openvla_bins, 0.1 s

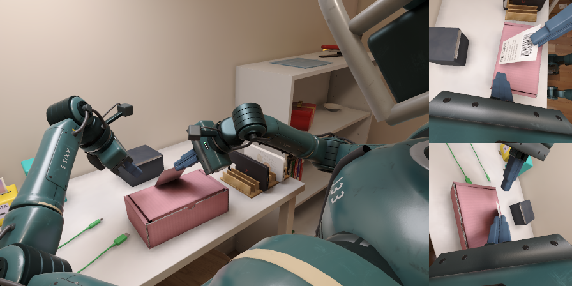R -81 52 679, -72 45 52, -41 -89 21, 0. L -188 68 681, 38 57 73, 57 47 -67, 0. Base. Camera 485, -2 -91 -42

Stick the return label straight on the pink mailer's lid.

131 136 127 128 128 128 0 131 129 135 128 128 128 1 128 128 128
